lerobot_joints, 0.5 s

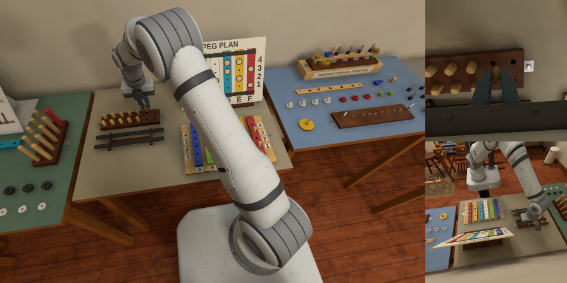R joints -29 48 79 0 53 30, 620 313 52, 0 0 -100, -1 -100 0, 13. Torso joints 468. Base. Camera -6 139 675, 55 -9 -83, -16 -99 0
{"j1.pos": -29.2, "j2.pos": 47.7, "j3.pos": 79.2, "j4.pos": 0.1, "j5.pos": 52.9, "j6.pos": 29.5, "grip.pos": 11, "t1.pos": 468.2, "forward.pos": 0.0, "left.pos": 0.0, "turn_left.pos": 0.0}

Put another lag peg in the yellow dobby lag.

{"j1.pos": -21.9, "j2.pos": 35.7, "j3.pos": 96.7, "j4.pos": 0.1, "j5.pos": 47.5, "j6.pos": 22.2, "grip.pos": 0, "t1.pos": 468.2, "forward.pos": -0.2, "left.pos": 0.0, "turn_left.pos": 0.0}
